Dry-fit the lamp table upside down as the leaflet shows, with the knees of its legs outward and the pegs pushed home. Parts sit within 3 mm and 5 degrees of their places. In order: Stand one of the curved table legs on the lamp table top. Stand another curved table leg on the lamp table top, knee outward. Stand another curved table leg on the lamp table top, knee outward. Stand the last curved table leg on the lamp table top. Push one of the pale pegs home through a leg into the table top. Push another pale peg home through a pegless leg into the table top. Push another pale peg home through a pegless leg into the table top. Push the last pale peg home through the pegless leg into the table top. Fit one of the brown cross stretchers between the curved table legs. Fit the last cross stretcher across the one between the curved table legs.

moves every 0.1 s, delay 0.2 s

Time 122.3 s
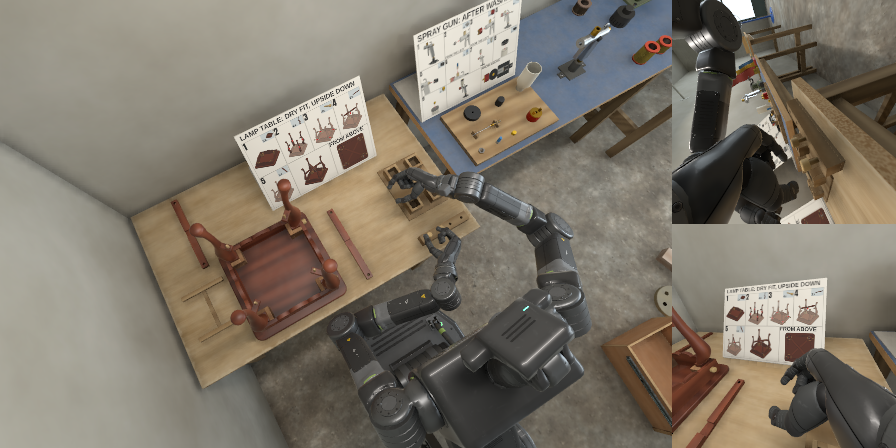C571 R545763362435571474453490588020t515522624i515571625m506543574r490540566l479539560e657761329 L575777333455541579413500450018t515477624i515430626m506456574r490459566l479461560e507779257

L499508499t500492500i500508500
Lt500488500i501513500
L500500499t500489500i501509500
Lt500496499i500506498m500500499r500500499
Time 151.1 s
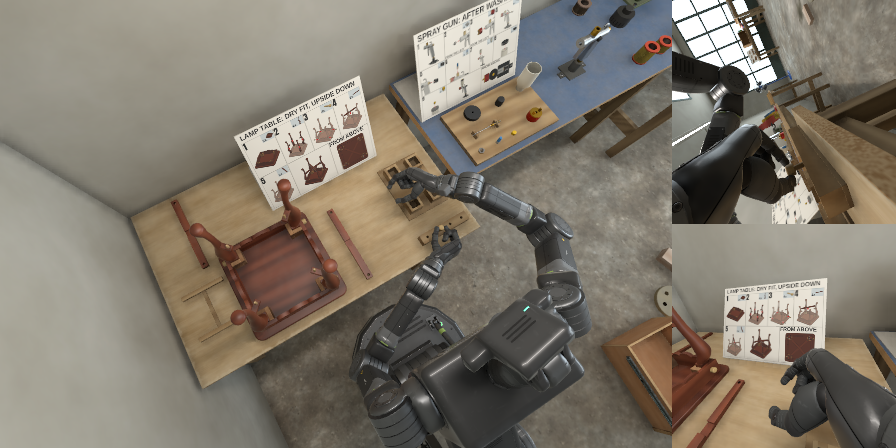C571 R545763362435571474453490588020t515522624i515571625m506543574r490540566l479539560e657761329 L584781338495531595400500495005t515468625i516440626m506457574r490460566l478461559e523793232

L499489499t502483494m500500497l501500497
L499485499t502482494i503516494m500500497r500500497
L500483499m500500497r500500497l501500498
L500479499t501483495m500500497l500500498
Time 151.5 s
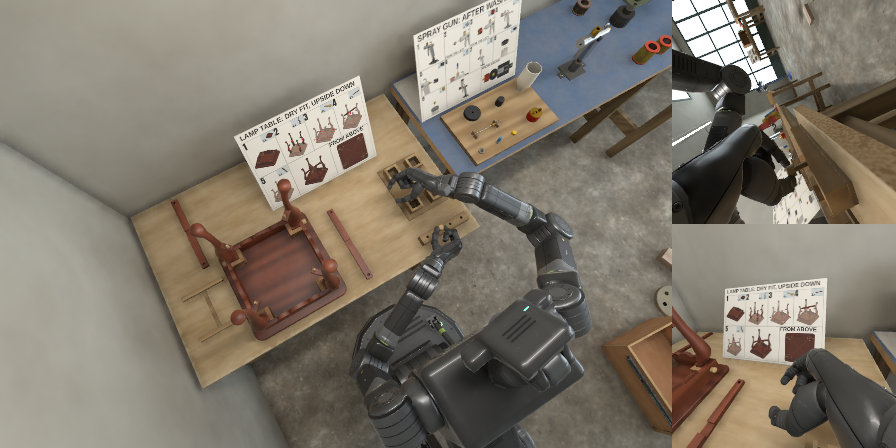C571 R545763362435571474453490588020t515522624i515571625m506543574r490540566l479539560e657761329 L584779338495531595400500495004t516468624i516442625m506457571r490460563l479461557e523792234

L500478500m500500497r500500497l500500498e500496513
L499486500e497497510
L499494499m500500497r500499497l500499498
hold
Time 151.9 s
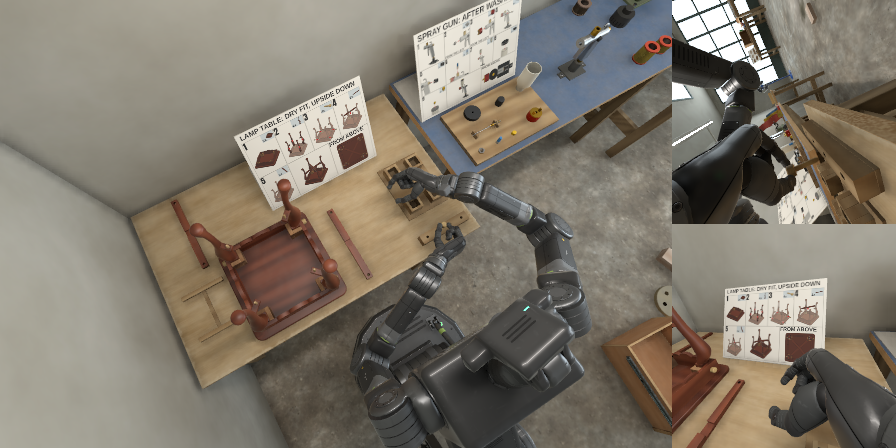C571 R545763362435571474453490588020t515522624i515571625m506543574r490540566l479539560e657761329 L584771338495531595400500495004t515468624i516442625m506456567r490460560l479461554e523791238

Lt502483494m500500497r500499498l500499498
L498499498
L487494491499501498500
L473489483498501496500m500499499r500499499l500499499
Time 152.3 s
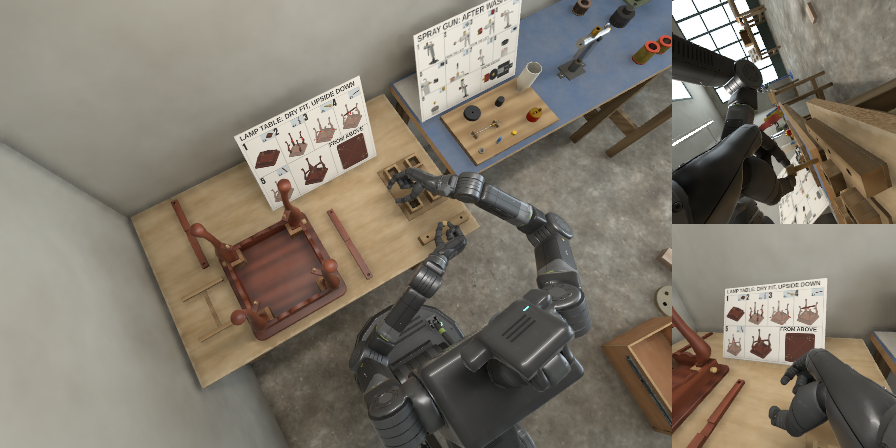C571 R545763362435571474453490588020t515522624i515571625m506543574r490540566l479539560e657761329 L584770338495531595400500495004t515468624i516442625m507456564r490459557l478459552e523791238

L463486477497501495500
L458484474496502495500
L456483472496502494500t503483495r499499499
L455482472496502494500
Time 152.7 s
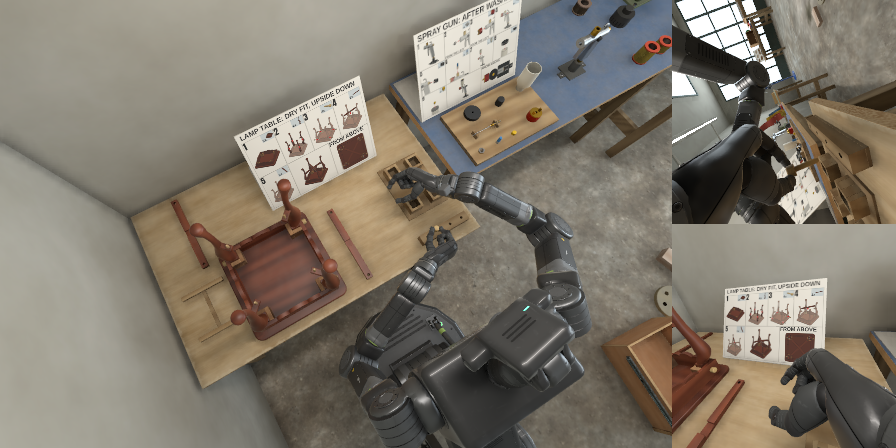C571 R545763362435571474453490588020t515522624i515571625m506543574r490540566l479539560e657761329 L572766330498535594400506496004t515468624i516442625m507455563r490458556l478458551e508790233

L455483471495502494500
L455483471495501494500
L455483471495501494500
L456484471496501494500
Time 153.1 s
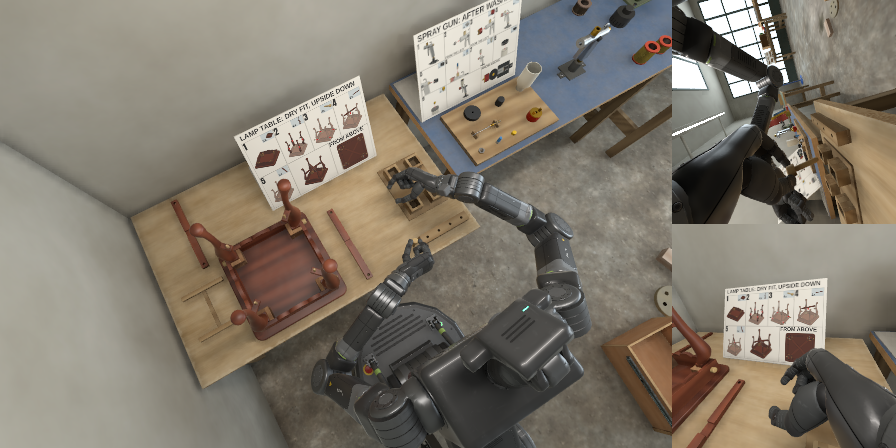C571 R545763362435571474453490588020t515522624i515571625m506543574r490540566l479539560e657761329 L553759318504541591401514499004t515468624i516442625m507455563r490457556l478458551e488783222

L456485470496500494500e463468455
L456485470495500495500e469465451
L457486469495499495500e474460448
L457486469495498495500e480458444
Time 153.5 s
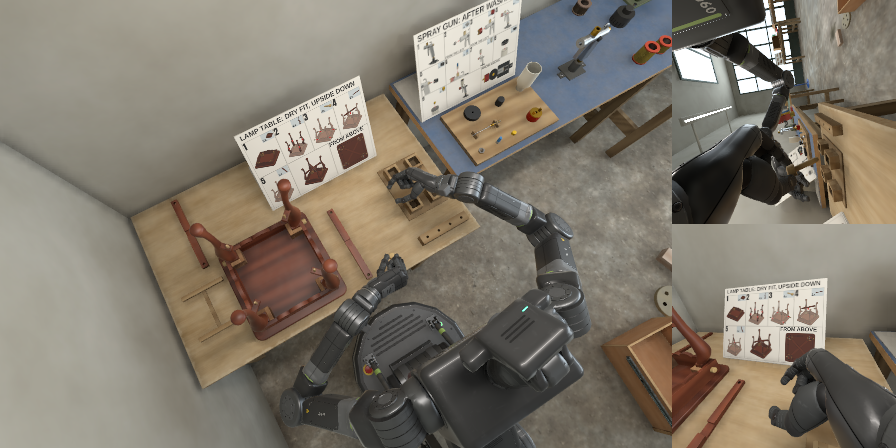C571 R545763362435571474453490588020t515522624i515571625m506543574r490540566l479539560e657761329 L534753305509546588403522498004t515468624i516442625m507455563r490457556l478458551e471769204

L458487468495498495500e491462445
L458487467496497495500e504471447
L460489467496496495500e516487455
L461490467495495496500
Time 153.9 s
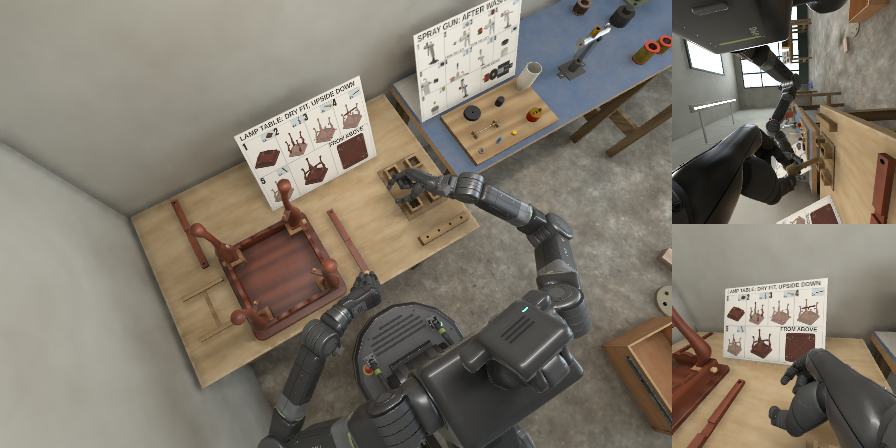C571 R545763362435571474453490588020t515522624i515571625m506543574r490540566l479539560e657761329 L516747291511552585404529494004t515468624i516442625m507455563r490457556l478458551e467753180

L462492466495494496500
L462494463495493496500
L462496460495491496500
L464498459494489496500e533510478
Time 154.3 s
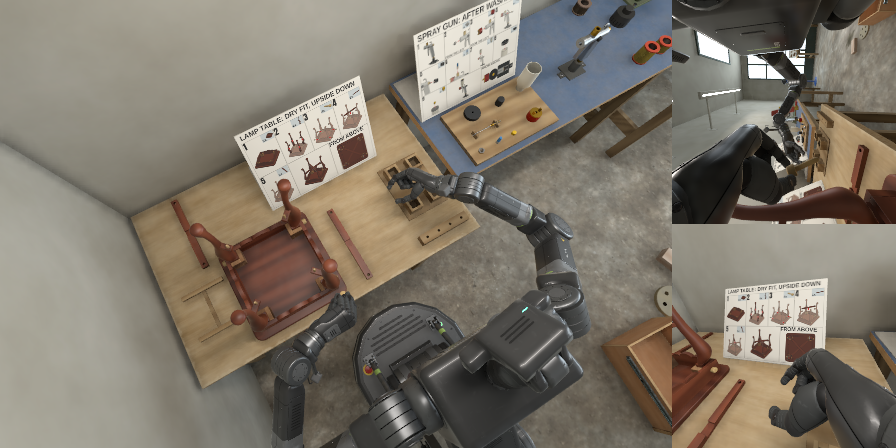C571 R545762362435571474453490588020t515522624i515571625m506543574r490540566l479539560e657761329 L500744277509557582407535486004t515468624i516442625m507455563r490457556l478458551e479757167

L466500459494488497500e531506480
L466502458494487496500t503483494i502516494r500499500e531506482
L467505459494485495500e531506484
L468508460494483495500e531504485
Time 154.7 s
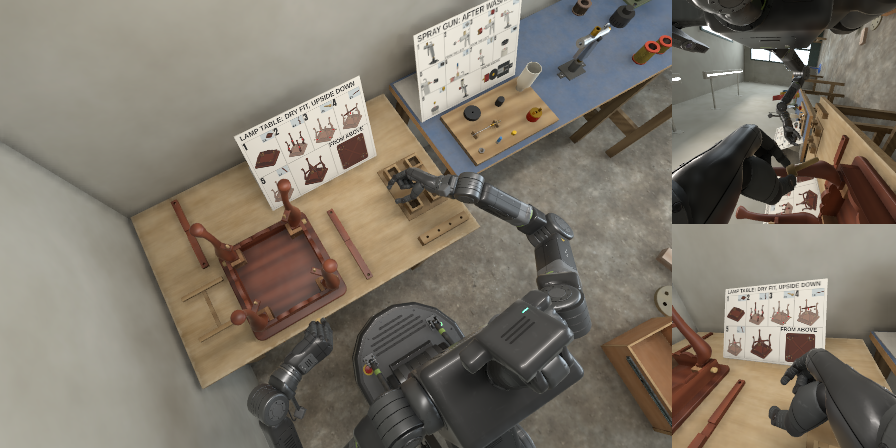C571 R545762362435571474453490588020t515522624i515571625m506543574r490540566l479539560e657761329 L484743259499563578413538469004t516467624i516442625m507455563r490457556l478458551e493761158

L470511463494482495500e529503487
L470514467495482494500e526502489
L471516473496482492500e522501491
L472517478497483491500
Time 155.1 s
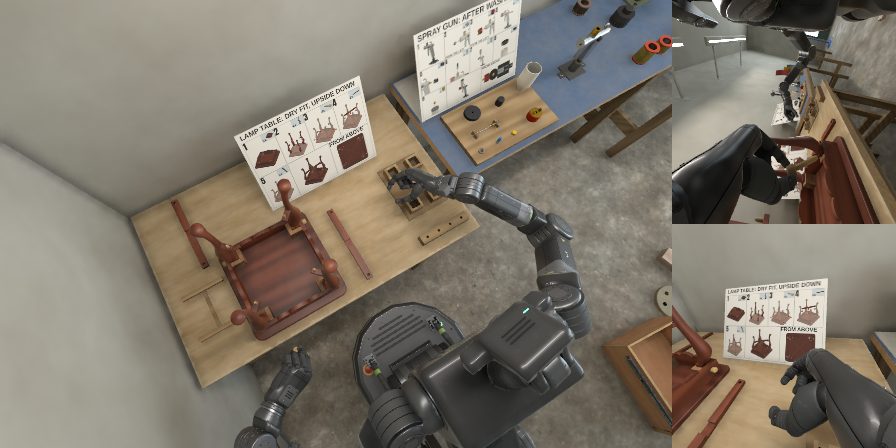C571 R545763362435571474453490588020t515522624i515571625m506543574r490540566l479539560e657761329 L471747242486569571426541446004t516467624i516442625m507455563r490457556l478458551e505763153

L472519486498484491500
L472520492499484490500
L471522498501484489500
L471523504502485488500
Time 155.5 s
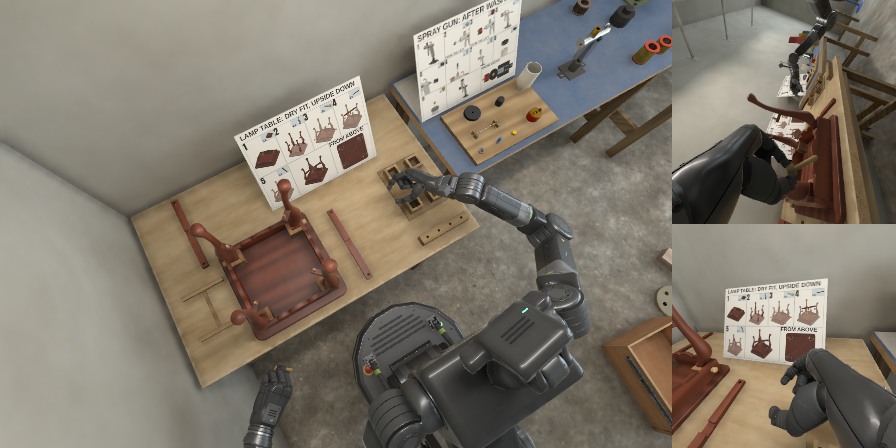C571 R545762362435571474453490588020t515522624i515571625m506543574r490540566l479539560e657761329 L458755234479574564448547429004t517467624i516442625m507455563r490457556l478458551e510764152

L471523510503487488500
L471523514505488488500e492507510
L471523517506488487500
L473522519506488487500
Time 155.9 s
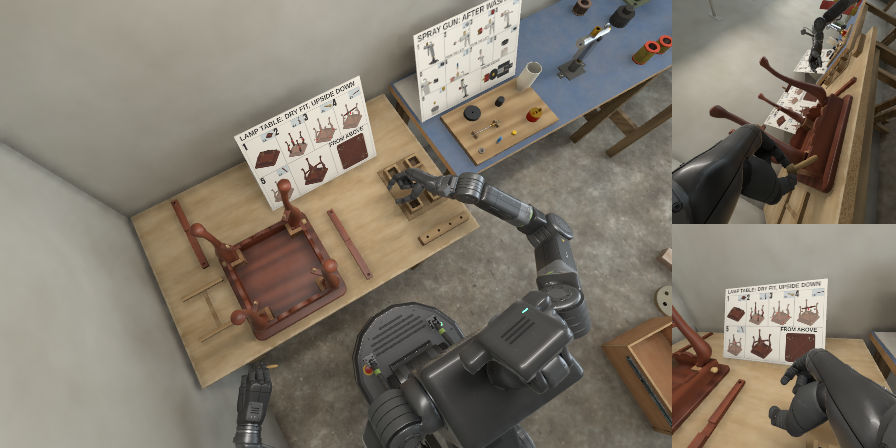C571 R545762362435571474453490588020t515522624i515571625m506543574r490540566l479539560e657761329 L445765236480575563473558423004t517467624i516442625m507455563r490457556l478458551e509767155

L475521521507489487500
L476520522509490487500
L479519522509490487500
L482517521509491487500
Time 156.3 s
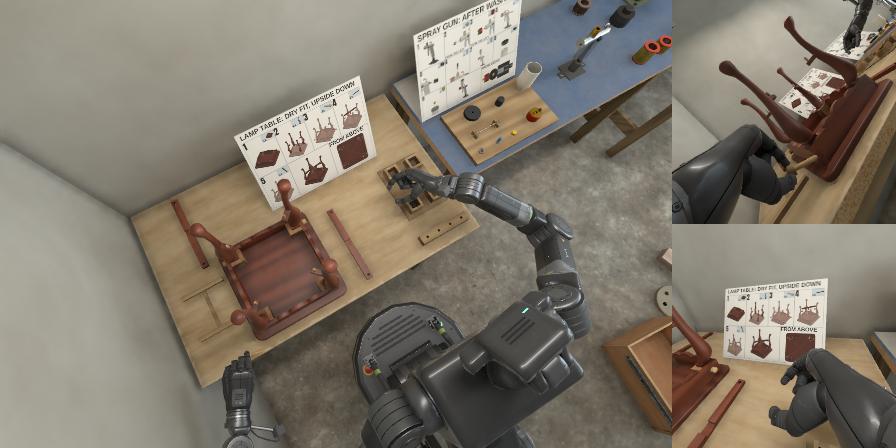C571 R545762362435571474453490588020t515522624i515571625m506543574r490540566l479539560e657761329 L434775244484572568498568427004t517467624i516442625m507455563r490457556l478458551e505773163

L485515519510491487500
L489512517511491487500e502513517
L496508514510492489500e507511512
L502504510508494491500t501484494e510509509
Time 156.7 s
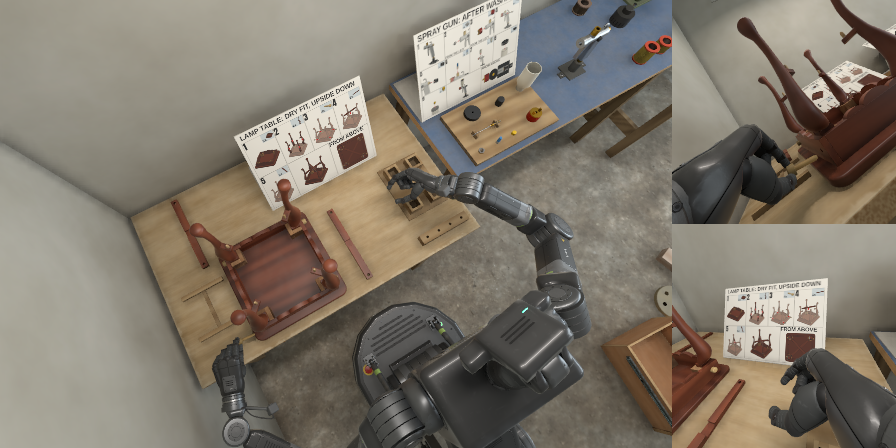C571 R545762362435571474453490588020t515522624i515571625m506543574r490540566l479539560e657761329 L426783253489564576522576439004t517467624i516442625m507455563r490457556l478458551e504779171

L504501505504496495500e508506506
Le504502502
hold
L500499500500500500500
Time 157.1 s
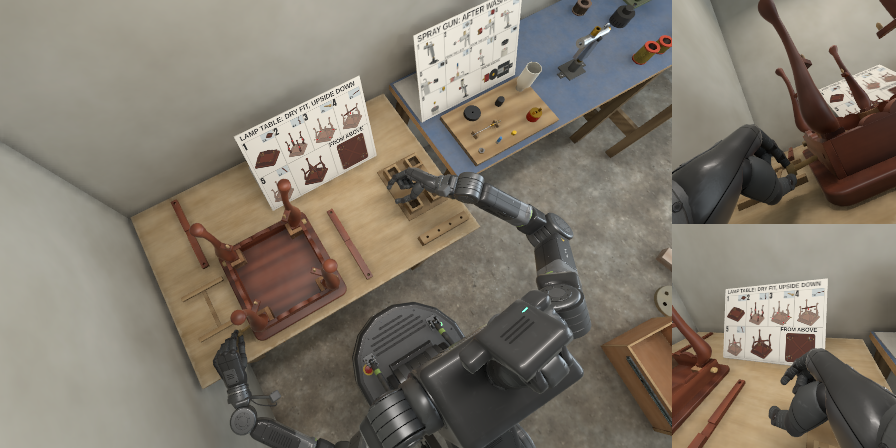C571 R545762362435571474453490588020t515522624i515571625m506543574r490540566l479539560e657761329 L426784257490558581535578448004t516467624i516442625m507455563r490457556l478458551e507782174

hold
L501499501500501501500
L501499501499502502500
L502499501498503502500
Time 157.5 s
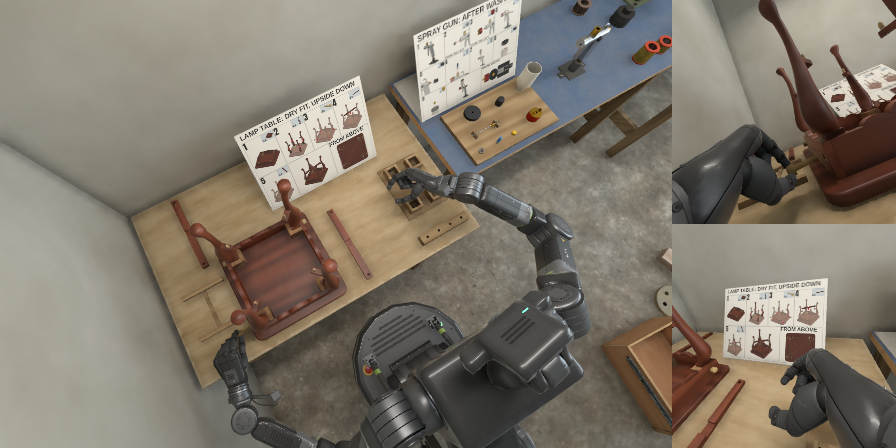C571 R545763362435571474453490588020t515522624i515571625m506543574r490540566l479539560e657761329 L426784257490558581535578448004t516467624i516442625m507455563r490457556l478458551e507782174

L502499502498503503500
L502499502499503503500
L502498502499503503500
L502498501t500484495
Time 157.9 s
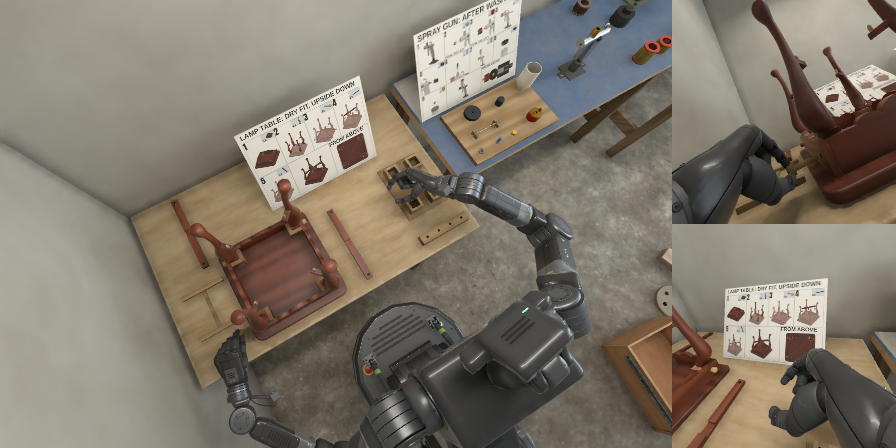C571 R545762362435571474453490588020t515522624i515571625m506543574r490540566l479539560e657761329 L427784257491559580529578445003t516467624i516442625m507455563r490457556l478458551e506781174

L503499502
L504499502
L504499502
L504499502
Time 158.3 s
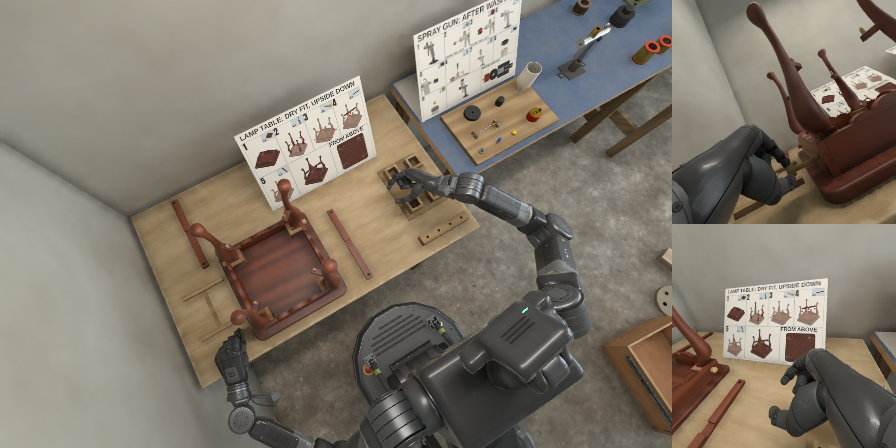C571 R545762362435571474453490588020t515522624i515571625m506543574r490540566l479539560e657761329 L428784258491560580527578444004t515467624i516442625m507455563r490457556l478458551e506781174

L504499502
L500499500
hold
hold
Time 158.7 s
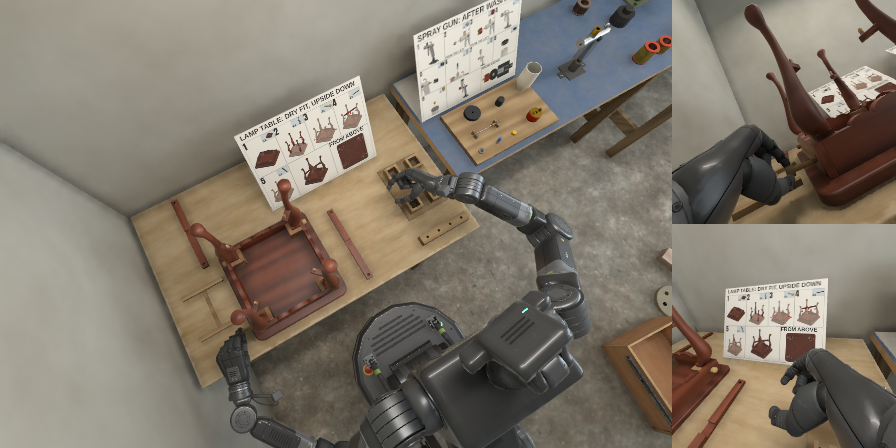C571 R545762362435571474453490588020t515522624i515571625m506543574r490540566l479539560e657761329 L429784258491560580527578444003t514467624i516442625m507455563r490457556l478458551e506781174

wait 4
L499500500
L498500499
L497499498
L496499498
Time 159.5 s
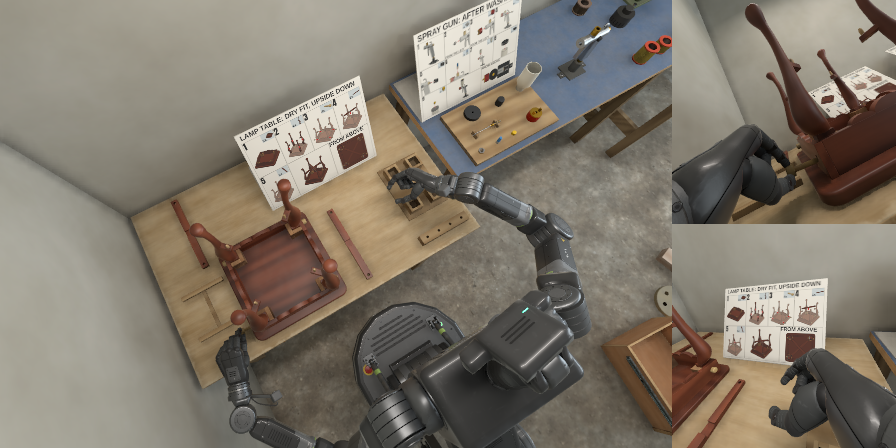C571 R545762362435571474453490588020t515522624i515571625m506543574r490540566l479539560e657761329 L428784258491560580527578444003t514467624i516442625m507455563r490457556l478458551e506781174

Lt503484494
hold
hold
hold
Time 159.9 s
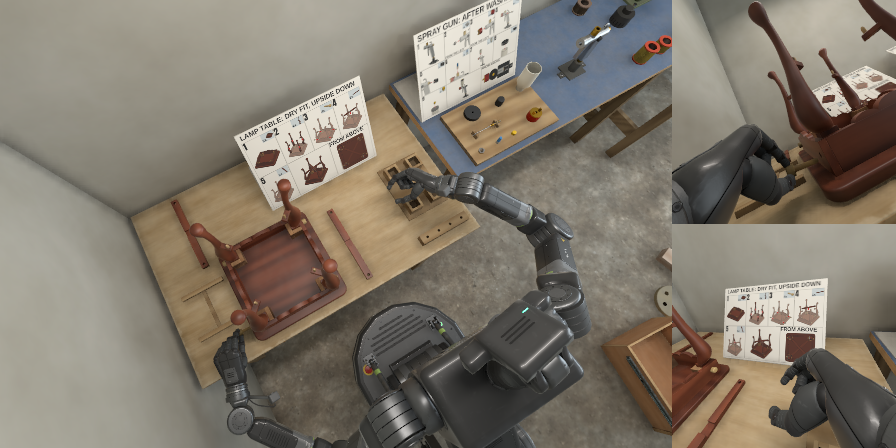C571 R545762362435571474453490588020t515522624i515571625m506543574r490540566l479539560e657761329 L427784257491560580527578444003t515467624i516442625m507455563r490457556l478458551e505781175

hold
hold
L501499501
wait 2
L501499500
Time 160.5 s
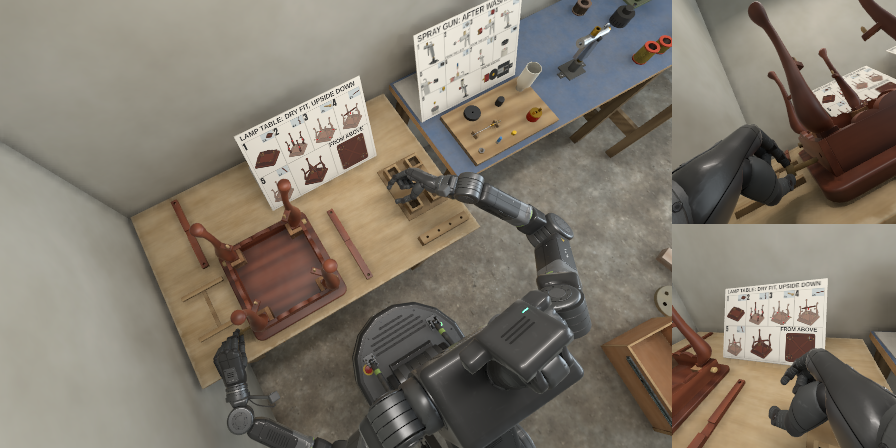C571 R545762362435571474453490588020t515522624i515571625m506543574r490540566l479539560e657761329 L427784257491560580527578444003t515467624i516442625m507455563r490457556l478458551e505781174

hold
L501499500500500499500
L501499500501499498500
L502499499501499498500
L502499499501499498500
L502499500501499498500
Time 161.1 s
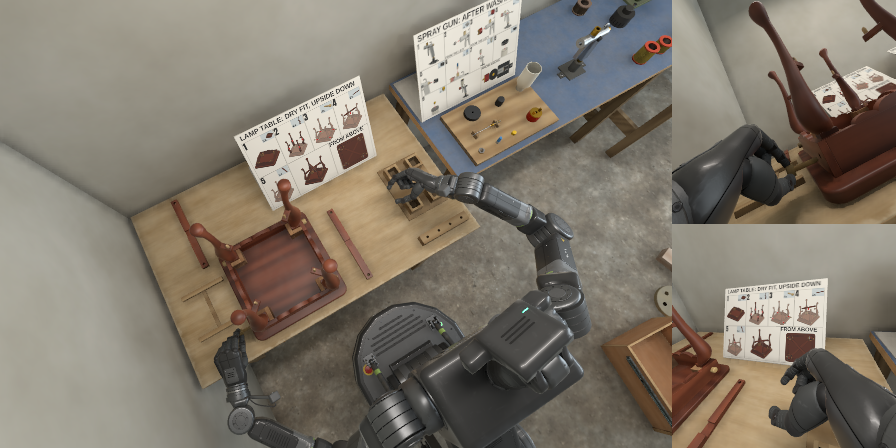C571 R545762362435571474453490588020t515522624i515571625m506543574r490540566l479539560e657761329 L427784257491559580529578445003t515467624i516442625m507455563r490457556l478458551e506781174

L503499502
L504499502
L504499502
L503499502
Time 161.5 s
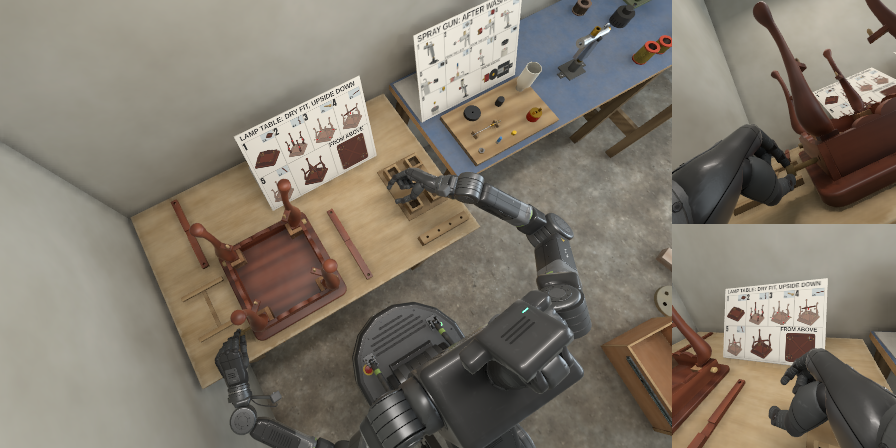C571 R545762362435571474453490588020t515522624i515571625m506543574r490540566l479539560e657761329 L428784258492559581531578446003t515467624i516442625m507455563r490457556l478458551e507782174

L503499502
L504500502
L505500503
L505499503
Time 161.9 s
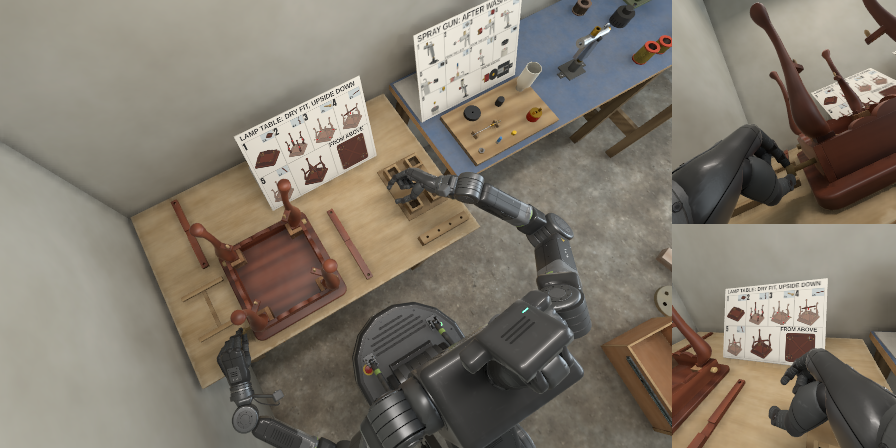C571 R545762362435571474453490588020t515522624i515571625m506543574r490540566l479539560e657761329 L430784258492559581531578446003t515467624i516442625m507455563r490457556l478458551e508782174

L504498503
L504499503
L505500503
L506499503
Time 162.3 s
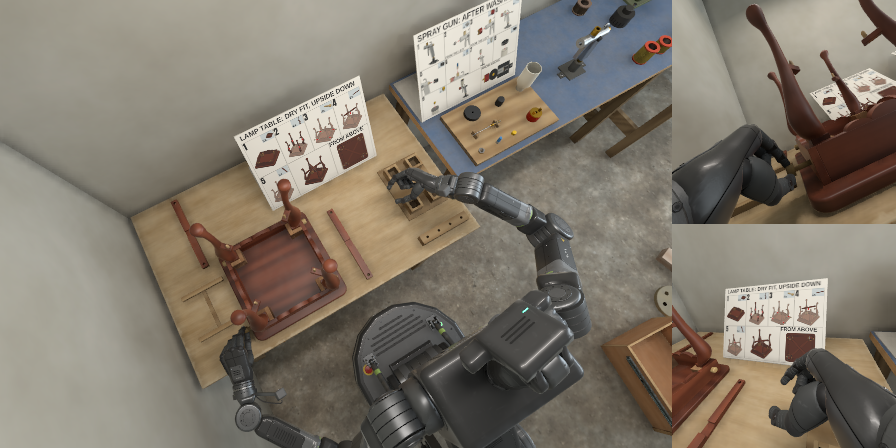C571 R545762362435571474453490588020t515522624i515571625m506543574r490540566l479539560e657761329 L431784259492559581531578446003t515467624i516442625m507455563r490457556l478458551e509782174

L505499503
L505499503
L505499503
L505499503
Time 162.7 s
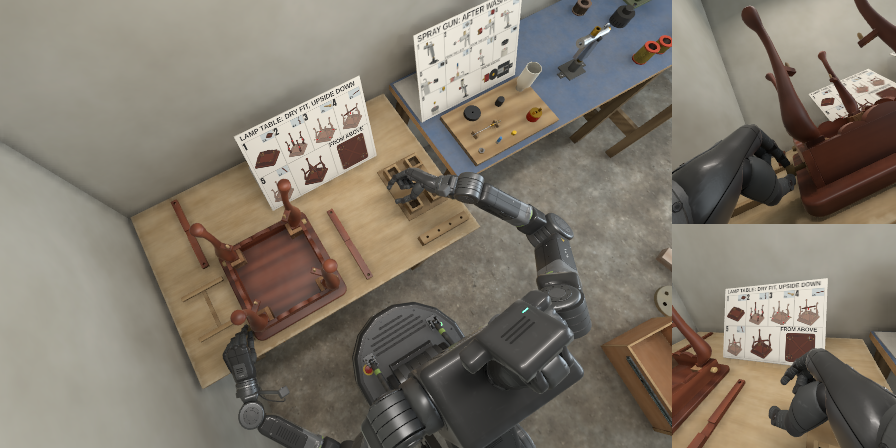C571 R545762362435571474453490588020t515522624i515571625m506543574r490540566l479539560e657761329 L434784260492559581531578446003t515467624i516442625m507455563r490457556l478458551e511783174

L505499502
L505499502
L504499502
L503500502
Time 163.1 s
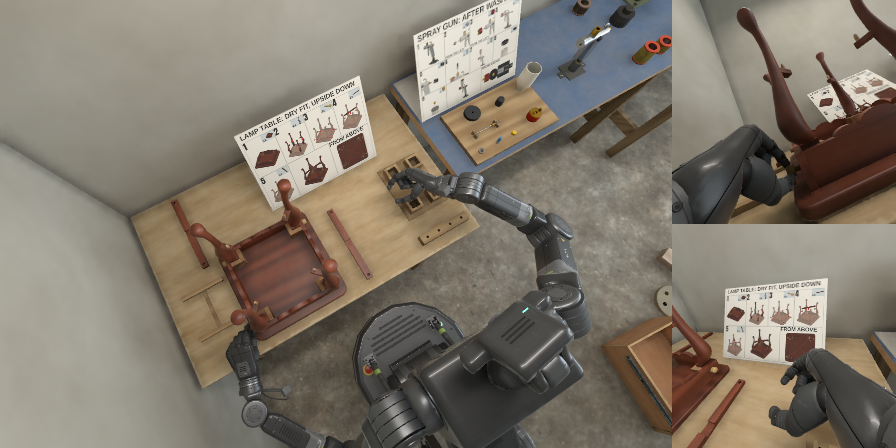C571 R545762362435571474453490588020t515522624i515571625m506543574r490540566l479539560e657761329 L436784261492559581531578446003t515467624i516442625m507455563r490457556l478458551e512783174

L503500502
L503499502
hold
L502499501
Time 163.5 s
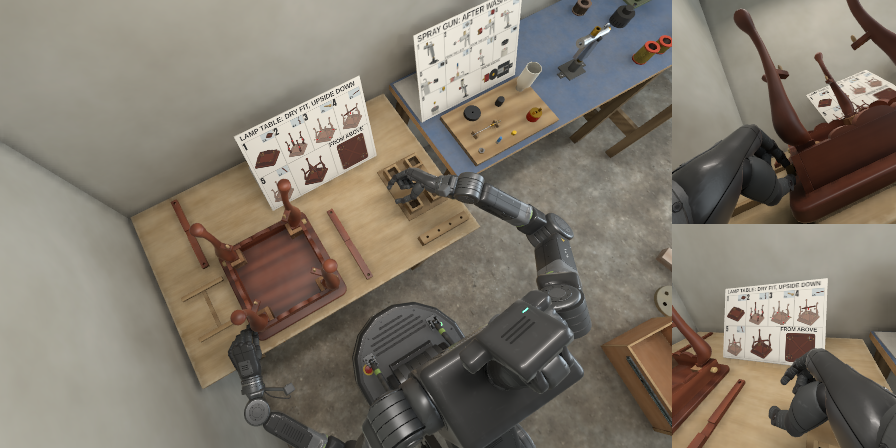C571 R545762362435571474453490588020t515522624i515571625m506543574r490540566l479539560e657761329 L437784262492559581531578446003t515467624i516442625m507455563r490457556l478458551e513783174

L502499501
hold
hold
Lt502490498i502510497
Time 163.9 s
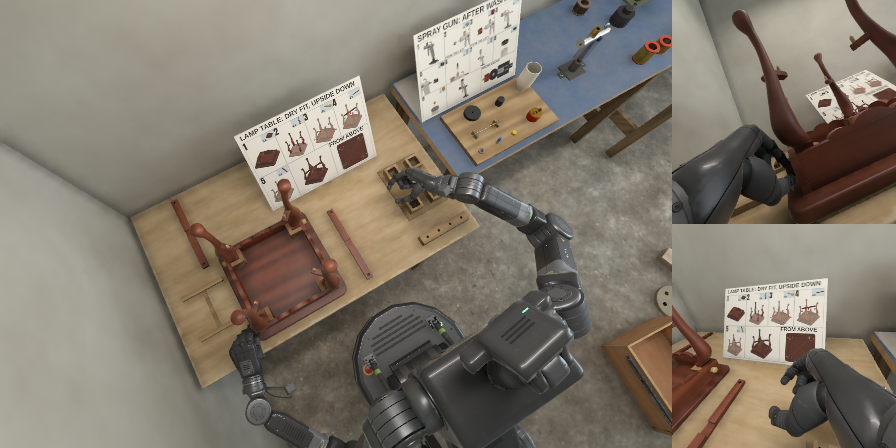C571 R545762362435571474453490588020t515522624i515571625m506543574r490540566l479539560e657761329 L437784263492559581531578446003t515467623i516442626m507455563r490457556l478458551e513783174

Lt500498500i500502500
Lt500501500i500499500
Lt500501500i500499500
L501500501t501502499i500498499
Lt501502499i500498499
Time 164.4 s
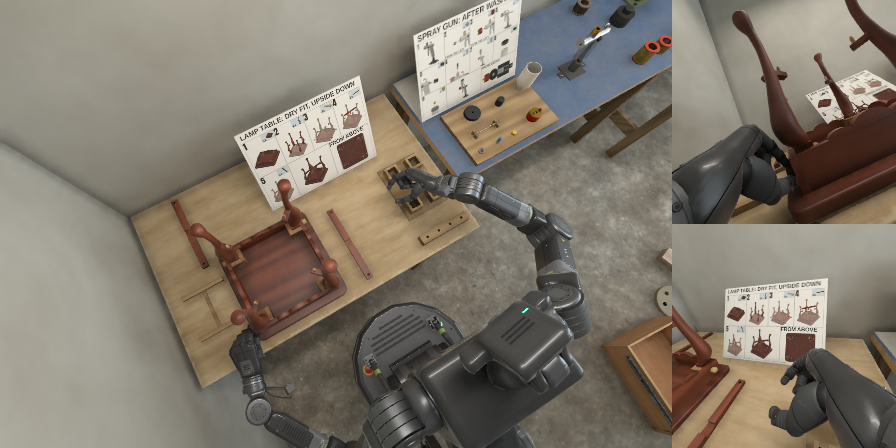C571 R545762362435571474453490588020t515522624i515571625m506543574r490540566l479539560e657761329 L438784263492559581531578446006t514468624i515440626m507455563r490457556l478458551e513783174

Lt500508500i499491499m500500502r500502502l500501502
Lt500509501i499490500m500500504r500502504l500501503
Lt500506501m500501504r500502507l501502506
Lm500501508
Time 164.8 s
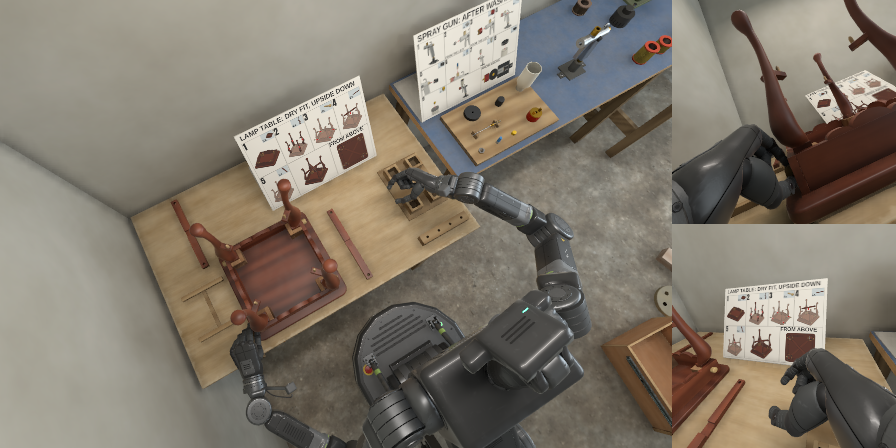C571 R545762362435571474453490588020t515522624i515571625m506543574r490540566l479539560e657761329 L438784263492559581531578446014t515473624i515434625m507455564r490458557l478459552e513783174

L498497497m500501507r500500502l500500503
L493494489r500500502l500500502
L490492481500499500500r500500502
L493491476500495499500m500500501e505493486
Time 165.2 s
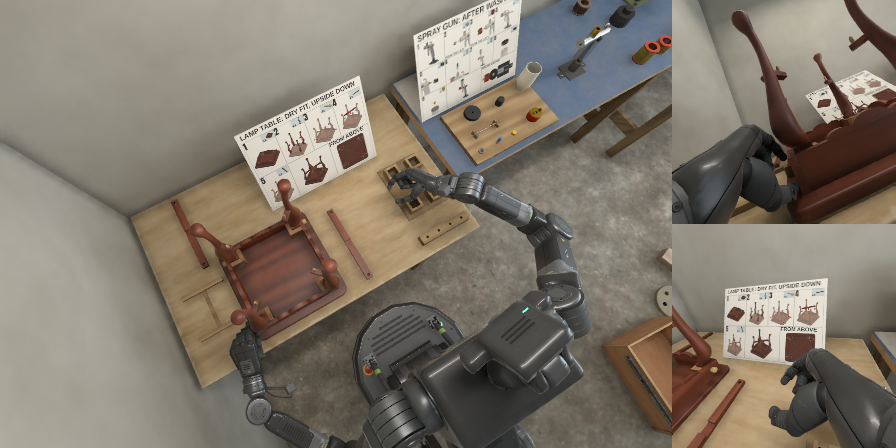C571 R545762362435571474453490588020t515522624i515571625m506543574r490540566l479539560e657761329 L437783262492559581531578446020t515478624i515429625m507457572r490459563l478460557e513783173

L504493475500490498500r500500502l501500501
L524499479500486497500
L538503483499483497500
L539502487499481497500e562486481
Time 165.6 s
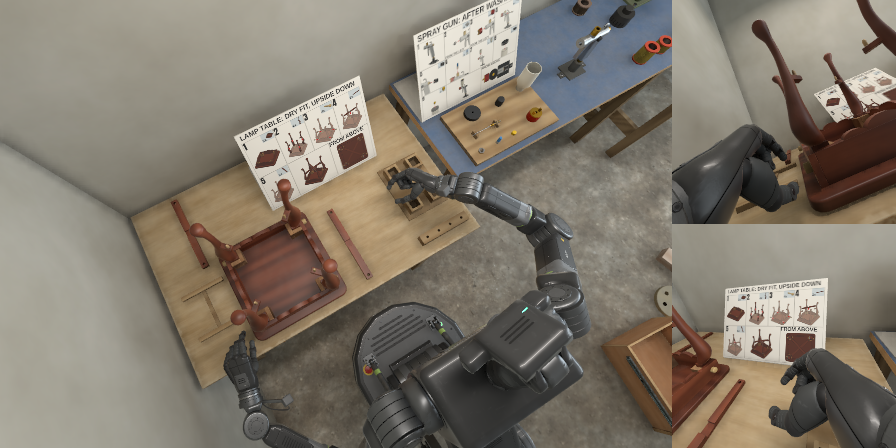C571 R545762362435571474453490588020t515522624i515571625m506543574r490540566l479539560e657761329 L436781252485559579538577450020t515478624i515428625m507457574r490459565l479461559e522781167

L534501490499481497500e549474474
L530504491499482496500e537468472
L529507492500482496500e534470478
L530509492500482496500e534476487
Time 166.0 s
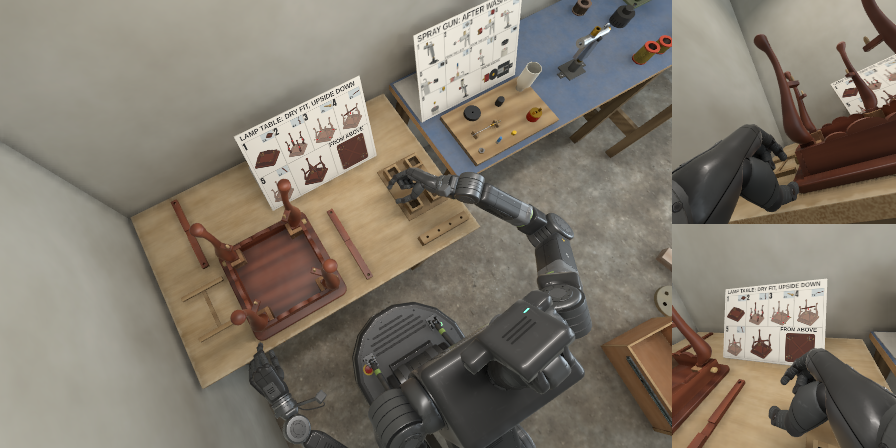C571 R545762362435571474453490588020t515522624i515571625m506543574r490540566l479539560e657760329 L452782246467561572554574461020t515478624i515428625m507457574r490459566l479461559e545771156

L526508494500485497500e527481493
L514503498501492499500e513489496
Le501497498
hold
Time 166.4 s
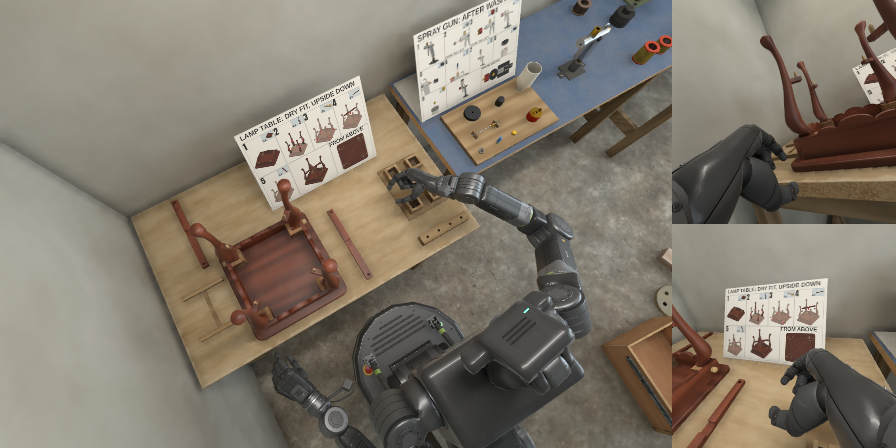C571 R545762362435571474453490588020t515522624i515571625m506543574r490540566l479539560e657761329 L463785242454563562566571476020t515478624i515428625m507457574r490459566l479461559e556762152

hold
hold
hold
L499500501
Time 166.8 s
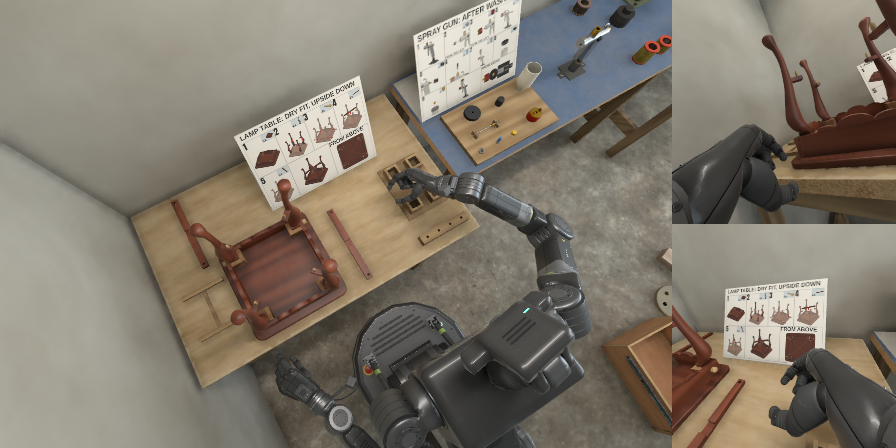C571 R545762362435571474453490588020t515522624i515571625m506543574r490540566l479539560e657761329 L463785242454563562566572476020t515478624i515428625m507457574r490459566l479461559e555762152

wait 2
L499500500
R500495500e499498498 L499496500e490491491
R500487500e497493496 L499488501e478478481
R499478500501500500500e495486494 L500480500501500500500e473470478
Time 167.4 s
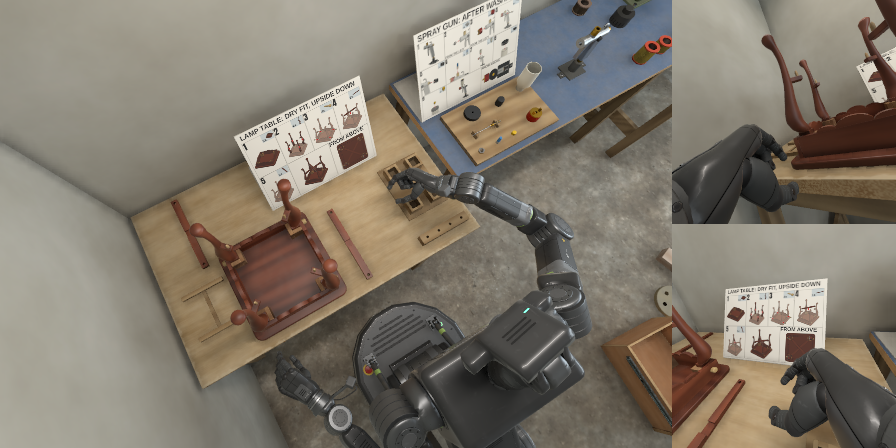C571 R545762362435571474453490588020t515522624i515571625m506543574r490540566l479539560e657760328 L463785242454563562566572476020t515478624i515428625m507457574r490459566l479461559e553761151

R499474500e495482495 L500475500e473467479
R499475500500500500500e495481495 L499475500e476469483
R499478501e496481495 L499477501e480472487
R499480502e497481495 L500479501e483474490
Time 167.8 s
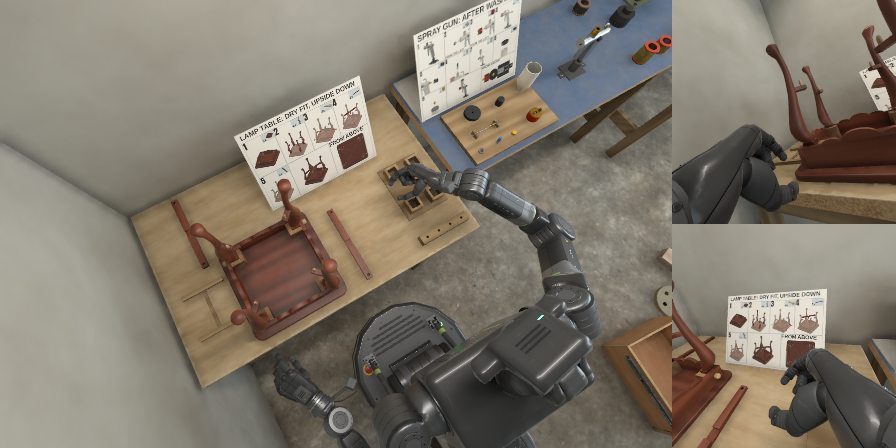C571 R545752361435571474453489588020t515522624i515571625m506543574r490540566l479539560e655753326 L463776242454562563565572477020t515478624i515428625m507457574r490459566l479461559e542748142

R500481502e497482495 L500480501499500500500e484475492
R500485501e497484494 L499484501e486477494
R499492501e497488492 L499490501e489482497
R499498501499500500500e497496495
